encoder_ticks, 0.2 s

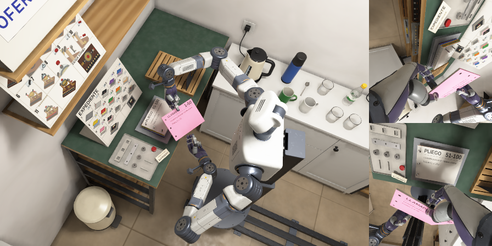R joints 70 53 -67 97 108 -101 87, 442 -195 229, -68 61 -41, 31 -27 -91, 0, tips 14 39 124, 24 52 125, 6 53 125, -11 43 56, -22 42 51. L joints 48 36 -108 132 -38 -47 -106, 336 -81 164, 43 -83 36, -29 26 92, 39, tips 15 -20 125, 24 -74 126, 7 -73 125, -10 -40 66, -22 -39 59. Torso joints 778. Camera 398 645 1703, -1 -46 -89, -98 -17 10
2848,2656,1287,3151,3280,901,3036,0,14,39,124,24,52,125,6,53,125,-11,43,56,-22,42,51,2590,2459,819,3552,1616,1512,846,39,15,-20,125,24,-74,126,7,-73,125,-10,-40,66,-22,-39,59,778

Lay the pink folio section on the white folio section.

2847,2657,1287,3153,3281,902,3036,0,22,80,99,18,31,114,4,34,112,-11,43,55,-21,42,51,2590,2459,819,3552,1615,1512,846,39,15,-19,125,24,-73,126,7,-74,126,-10,-40,66,-21,-39,60,778
